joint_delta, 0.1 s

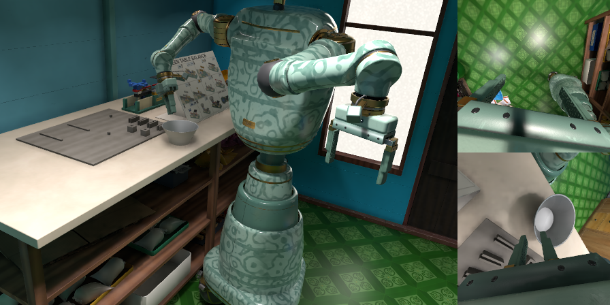R joints 89 114 -118 130 -96 61 -3, 212 -377 100, 7 47 -88, 16 86 48, 27. L joints 88 2 71 88 46 139 39, 410 554 269, 0 0 -100, 0 -100 0, 110. Torso joints 349. Base. Camera 1126 918 603, -64 -66 -39, -74 67 7

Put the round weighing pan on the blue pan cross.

R506474460490504449518500 B500500500
